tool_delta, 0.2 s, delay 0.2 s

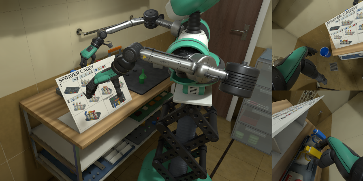R -275 619 1284, -13 99 10, -67 -1 -74, 26, tips 13 24 124, 24 64 126, 6 65 124, -11 43 56, -22 42 51. L -93 462 718, 1 100 0, 96 -1 -27, 96, tips 15 12 123, 21 -106 124, 4 -106 125, -12 -107 122, -28 -104 102. Base. Camera 797, 2 52 86, 100 -4 0

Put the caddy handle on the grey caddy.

R492478462500504508513t502495500i500510499m500509500r500498508l501498507 L500500500 B500500500
